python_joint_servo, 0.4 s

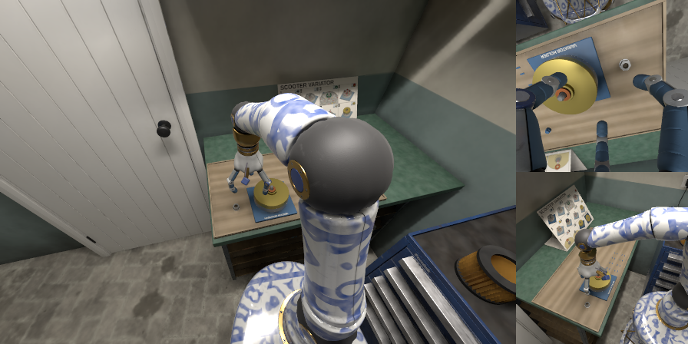R joints -32 11 -18 107 3 63 -36, 444 106 138, 0 0 -100, 66 75 0, 94, tips 0 -59 147, 47 27 147, -45 26 147. Torso joints 480. Base. Head -8 47. Camera 19 140 645, 68 -10 -73, -14 -99 0
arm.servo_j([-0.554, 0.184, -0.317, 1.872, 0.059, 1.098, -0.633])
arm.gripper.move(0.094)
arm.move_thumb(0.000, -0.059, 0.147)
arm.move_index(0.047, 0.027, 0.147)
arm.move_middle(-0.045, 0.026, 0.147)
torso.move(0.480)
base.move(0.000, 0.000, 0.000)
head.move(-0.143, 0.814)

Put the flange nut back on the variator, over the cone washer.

arm.servo_j([-0.587, 0.232, -0.245, 1.866, 0.057, 1.059, -1.288])
arm.gripper.move(0.067)
arm.move_thumb(0.000, -0.046, 0.147)
arm.move_index(0.031, 0.018, 0.147)
arm.move_middle(-0.033, 0.019, 0.147)
head.move(-0.144, 0.814)
